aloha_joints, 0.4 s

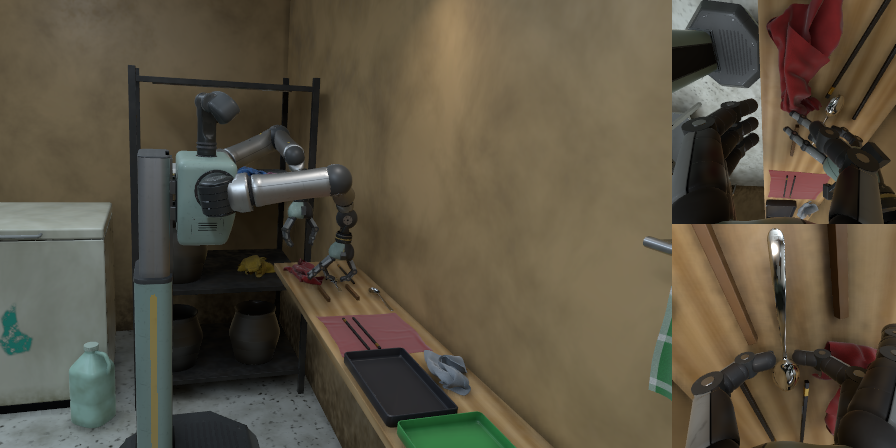R joints 102 11 -114 89 -70 17 -3, 515 -37 21, -9 -1 -100, -98 17 9, 16, tips 0 -18 129, 23 102 129, 0 16 130, -23 101 131. L joints 114 30 -100 128 -70 16 11, 395 57 145, 1 -15 -99, 100 2 1, 59, tips 0 39 145, 23 -38 146, 0 -38 147, -23 -37 147. Torso joints 710. Base. Camera -91 -1903 691, 29 93 -23, 96 -29 6
[1.993, 0.528, -1.744, 2.238, -1.230, 0.277, 0.199, 0.47, 0.000, 0.039, 0.145, 0.023, -0.038, 0.146, 0.000, -0.038, 0.147, -0.023, -0.037, 0.147, 1.777, 0.191, -1.995, 1.550, -1.215, 0.295, -0.046, 0.13, 0.000, -0.018, 0.129, 0.023, 0.102, 0.129, 0.000, 0.016, 0.130, -0.023, 0.101, 0.131, 0.710, 0.000, 0.000, 0.000]

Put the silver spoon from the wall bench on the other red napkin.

[1.993, 0.528, -1.744, 2.239, -1.230, 0.277, 0.199, 0.47, 0.000, 0.039, 0.145, 0.023, -0.038, 0.146, 0.000, -0.037, 0.147, -0.023, -0.037, 0.147, 1.744, 0.185, -2.007, 1.533, -1.195, 0.269, -0.046, 0.13, 0.000, -0.018, 0.129, 0.023, 0.103, 0.129, 0.000, 0.016, 0.130, -0.023, 0.103, 0.128, 0.710, 0.000, 0.000, 0.000]
